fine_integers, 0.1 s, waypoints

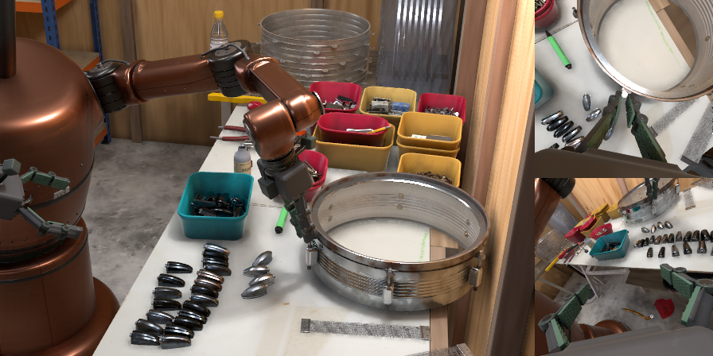R 534 -6 148, 8 87 -48, 95 -22 -23, 138. L 828 361 120, 1 34 -94, 100 -3 0, 12. Camera 1869 -444 941, -73 50 -47, 56 83 0
53402,-581,14800,-18020,-12428,-8325,13800,82808,36085,12007,-20721,-20000,-3553,1198

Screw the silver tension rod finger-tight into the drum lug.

53417,-600,14725,-17998,-12432,-8321,13800,83603,36054,11910,-14597,-24268,-2628,1200
